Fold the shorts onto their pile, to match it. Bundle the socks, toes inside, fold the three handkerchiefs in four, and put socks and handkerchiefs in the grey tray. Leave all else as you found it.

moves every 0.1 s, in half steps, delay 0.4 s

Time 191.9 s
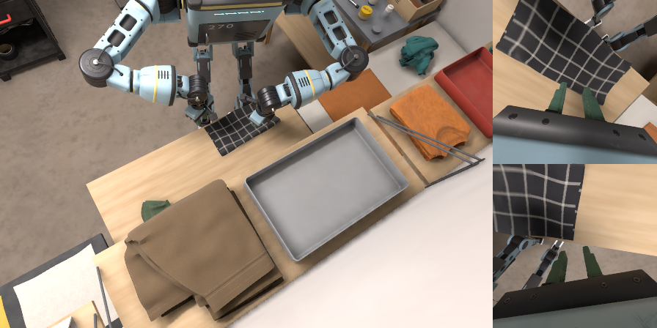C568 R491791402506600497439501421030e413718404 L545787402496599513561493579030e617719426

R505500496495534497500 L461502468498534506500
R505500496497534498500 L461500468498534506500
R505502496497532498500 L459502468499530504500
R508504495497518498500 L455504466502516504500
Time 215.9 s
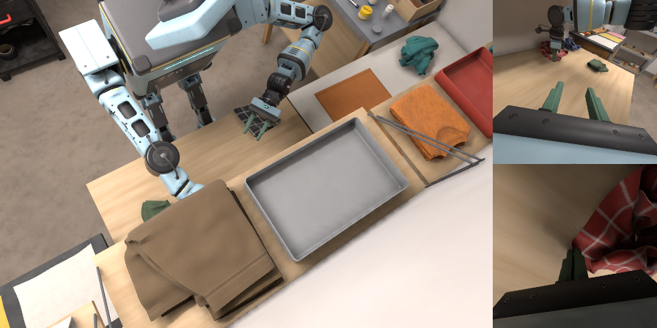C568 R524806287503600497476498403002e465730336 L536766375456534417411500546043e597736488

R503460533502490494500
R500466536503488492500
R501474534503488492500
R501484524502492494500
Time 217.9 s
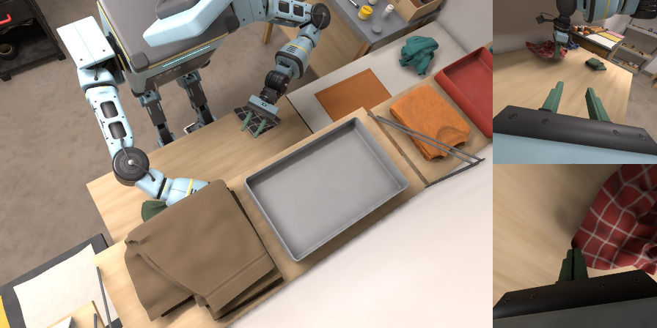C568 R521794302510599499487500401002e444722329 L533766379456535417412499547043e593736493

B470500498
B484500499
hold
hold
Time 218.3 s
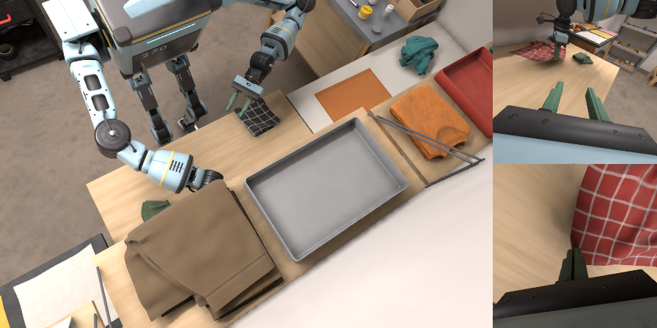C568 R506794323510599498486500401002e430722349 L519765400455534417412500548043e581736512

hold
hold
hold
hold
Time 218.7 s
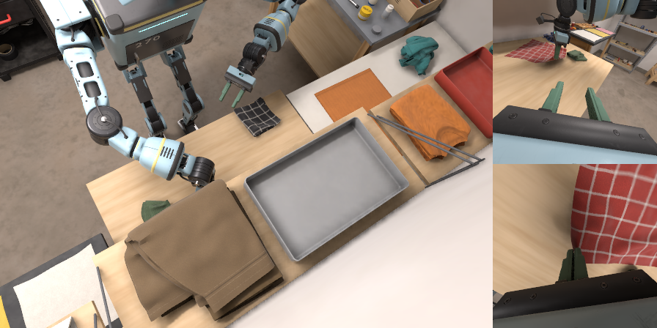C568 R501793330511599498485500401002e425722356 L514765407455534417412500548043e576736519

hold
hold
hold
hold
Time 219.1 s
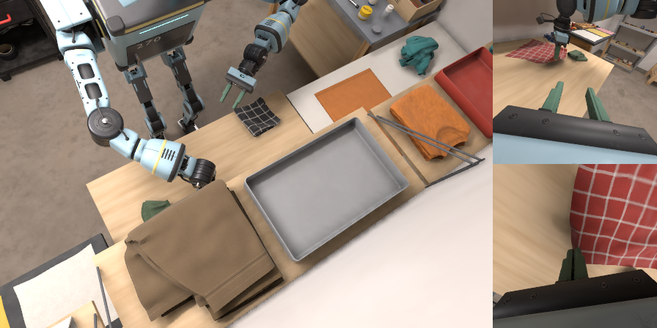C568 R501794329510599498485500401002e425722356 L514765406455534417412500548043e577736518

R497490515499496497500
R496478531500490493500
R495464547499484490500
R492454559500480488500
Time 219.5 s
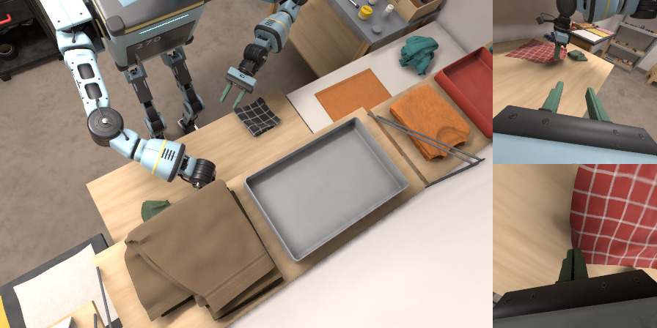C568 R501794329510599498485500401002e425722356 L514765406455534417412500548043e576736518

R489446560502478487500
R487442556502478487500
R487436553503480488500e454468489
R483432551502482489500
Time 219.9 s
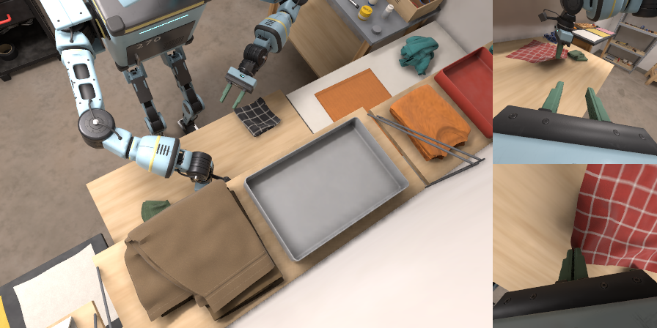C568 R501789336515599499492500400002e418719353 L514765406455534418412500548043e576736518

R481426547502484489500
R480424545504484491500
R483422541504486491500
R485420538504486491500e472466499
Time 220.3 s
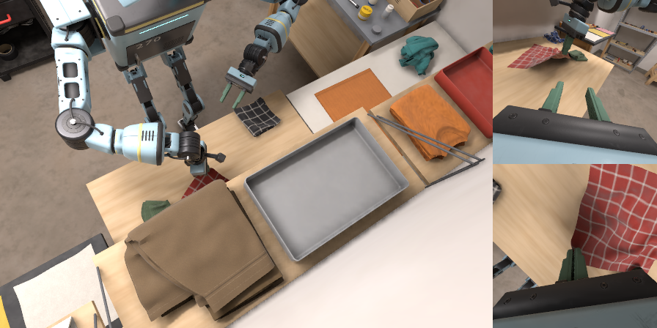C568 R498776348525597502508500400002e407714350 L514765406455534417412500548043e576736518

R484418535504486491500
R485418533503486492500
R486416532503484492500
R487418527504484491500
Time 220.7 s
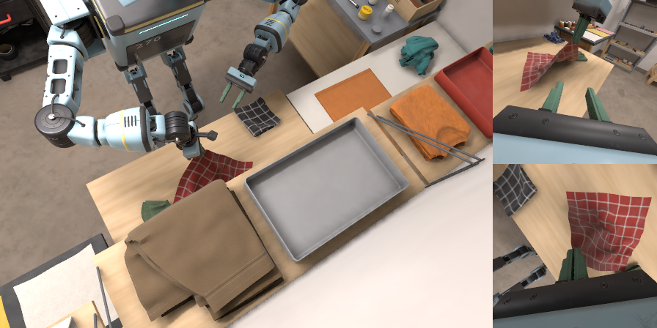C568 R494762357531595506519500402002e399708349 L514766406455534418412500548043e576736518

R488416526504486491500e479472503
R489414524504484491500e485466505
R489412521504484491500
R488414518507484490500
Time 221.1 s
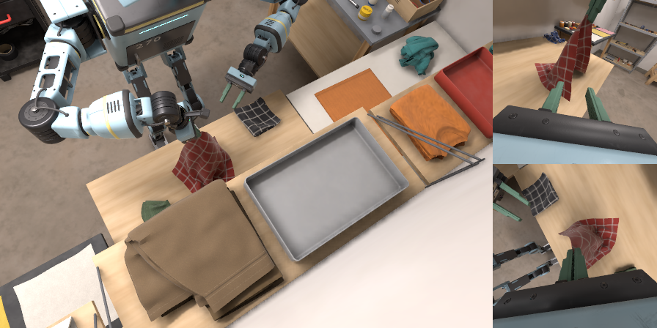C568 R490741366537592512531500405002e393701349 L514765406455534417412500548043e576736518

R487412516507484490500
R488416514505484492500
R491430511504486493500e499478504
R496450507503490495500e498480506
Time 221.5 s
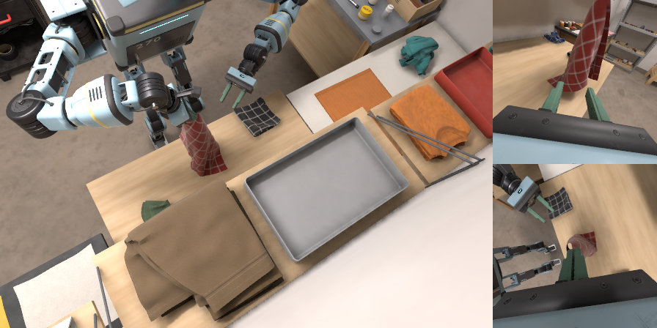C568 R487722371542588519542500409002e390694350 L514766406455534417412500548043e576736518

R498476503e501488503
hold
hold
hold
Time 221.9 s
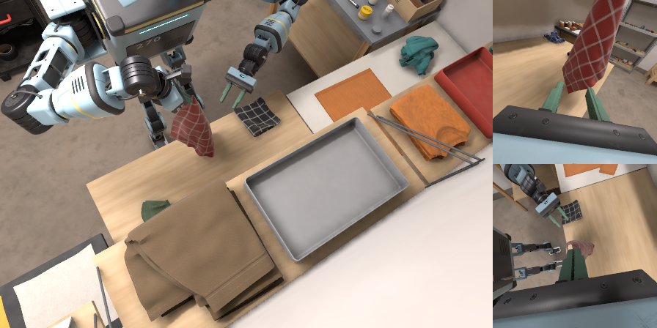C568 R484704374545585528552500415002e389690351 L514765406455534417412500548043e576736518

R500500500
hold
hold
hold
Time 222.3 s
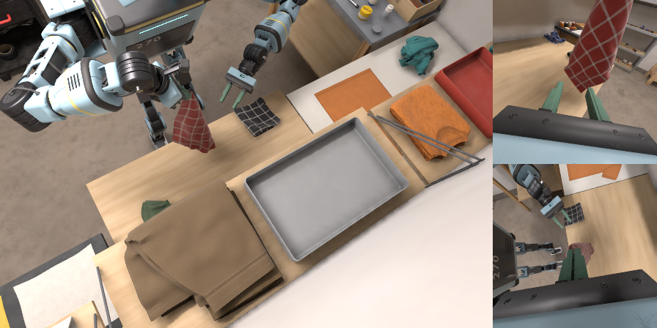C568 R484701375546584529554500416002e390688351 L514765406455534417412500548043e576736518

hold
hold
hold
hold
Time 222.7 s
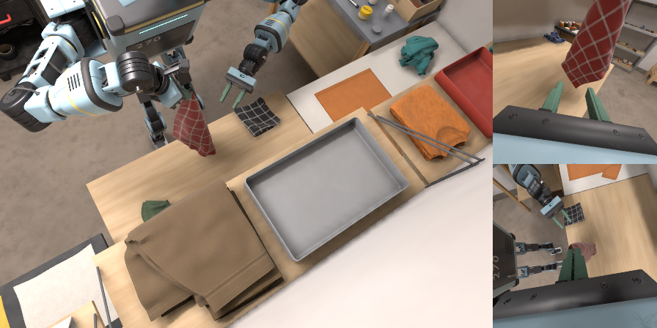C568 R484701375546584529554500416002e390688351 L514765406455534417412500548043e576736518

hold
hold
hold
hold
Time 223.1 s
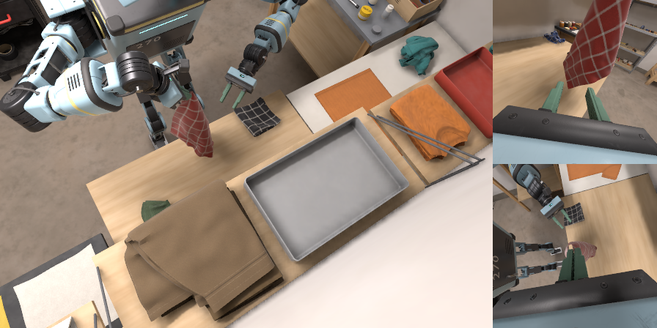C568 R484701375546584529554500416002e390688351 L514765406455534417412500548043e576736518

hold
hold
hold
hold
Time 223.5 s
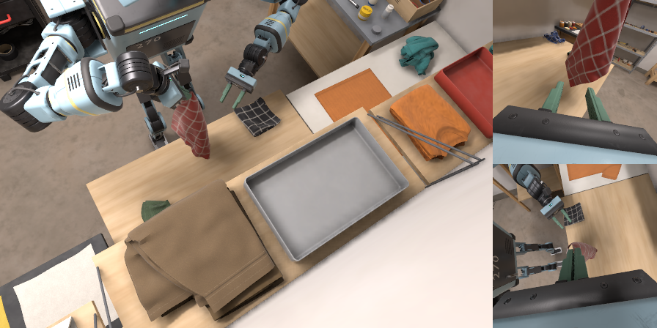C568 R484701375546584529554500416002e390688351 L514765406455534417412500548043e576736518

hold
hold
hold
hold
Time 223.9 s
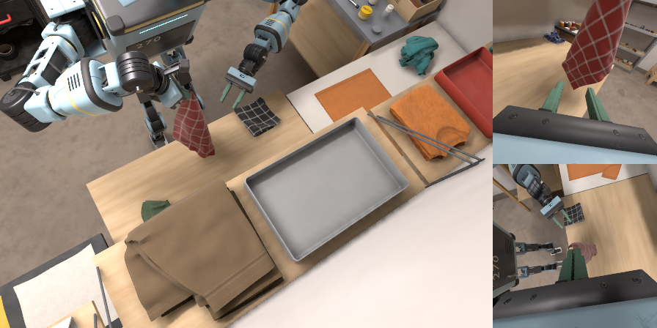C568 R484701375546584529554500416002e390688351 L514765406455534417412500548043e576736518

hold
hold
hold
hold
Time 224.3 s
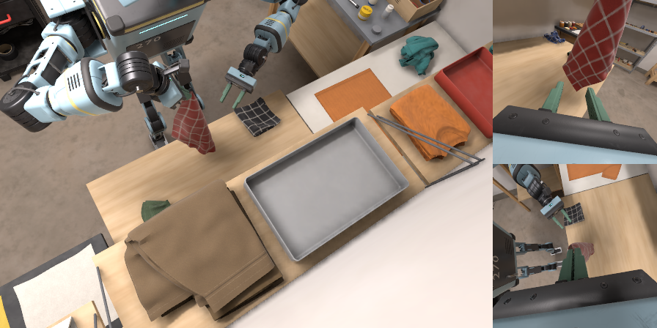C568 R484701375546584529554500416002e390688351 L514765406455534417412500548043e576736518

hold
hold
hold
hold
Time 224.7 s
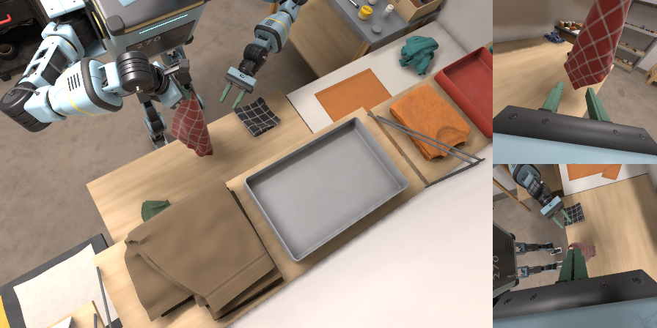C568 R484701375546584529554500416002e390688351 L514765406455534417412500548043e576736518

hold
hold
hold
hold
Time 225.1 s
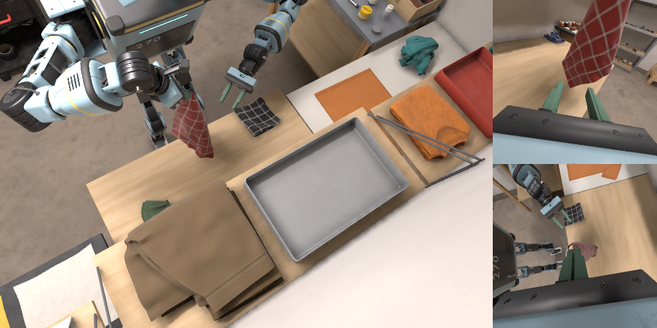C568 R484701375546584529554500416002e390688351 L514765406455534417412500548043e576736518

hold
hold
hold
hold
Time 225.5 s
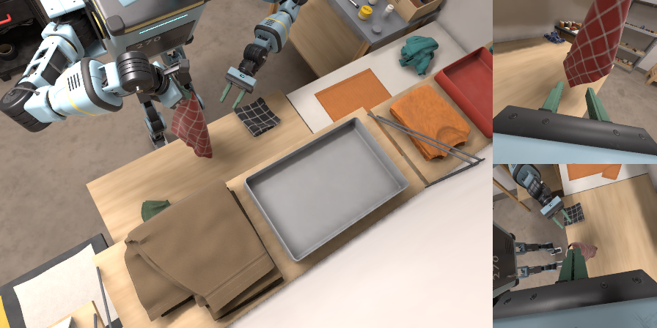C568 R484701375546584529554500416002e390688351 L514765406455534417412500548043e576736518

hold
hold
hold
hold
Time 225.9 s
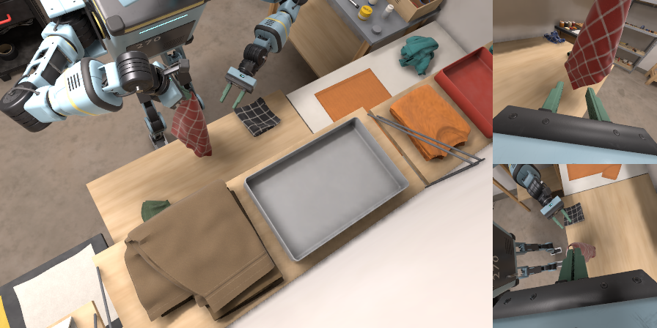C568 R484701375546584529554500416002e390688351 L514765406455534417412500548043e576736518

hold
hold
hold
hold
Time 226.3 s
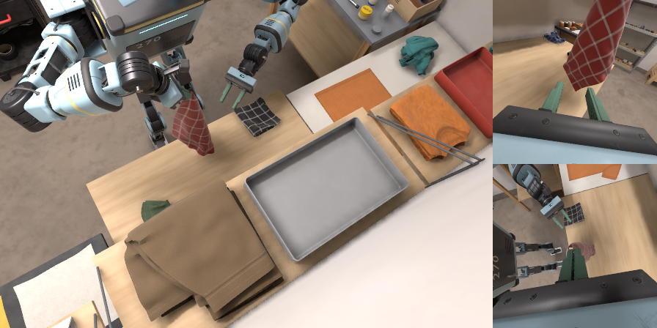C568 R484701375546584529554500416002e390688351 L514765406455534417412500548043e576736518

hold
hold
hold
hold
